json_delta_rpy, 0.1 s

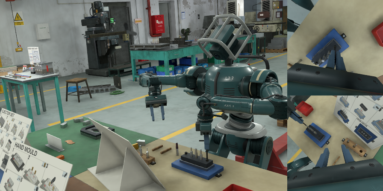R 420 -174 210, 39 48 -79, 76 -64 -1, 40. L 427 132 131, 0 0 -100, 82 57 0, 5. Base. Camera 1513 945 703, -65 -72 -23, -73 68 -9

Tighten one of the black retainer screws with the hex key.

{"left": {"position": {"x": 0.4, "y": 0.0, "z": 0.5}, "rotation": {"roll": 0.0, "pitch": 0.0, "yaw": 10.6}, "grip": 0.00}}
